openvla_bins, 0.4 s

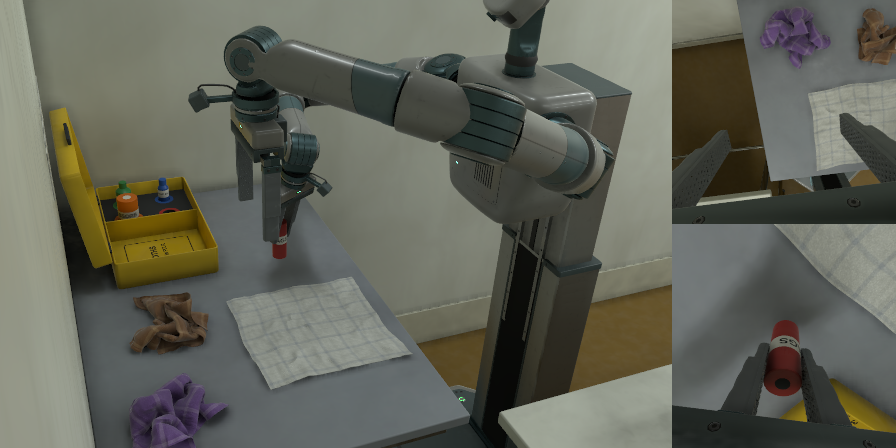R -141 25 1835, -24 75 61, -62 37 -69, 35. L -126 -19 1195, -4 87 50, -37 -47 80, 128. Base. Camera 1045, 4 -87 -49

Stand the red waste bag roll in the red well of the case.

83 85 146 127 131 129 62 128 128 128 128 128 128 255 128 128 128
